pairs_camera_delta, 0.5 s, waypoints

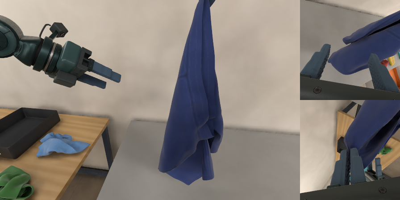R 126 -221 317, -45 49 75, 23 87 -43, 4. L -110 -50 379, 70 28 66, 71 -15 -69, 64. Base. Head 9 29. Camera 831, 0 -88 -48

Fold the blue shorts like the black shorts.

R: position x=+0 y=+0 z=-1 rotation rx=+0.1 ry=+0.0 rz=+0.1 grip=+2 | L: position x=-9 y=+43 z=+9 rotation rx=+18.3 ry=+4.2 rz=+5.8 | base forward=+0 left=+0 turn_left=+0.0
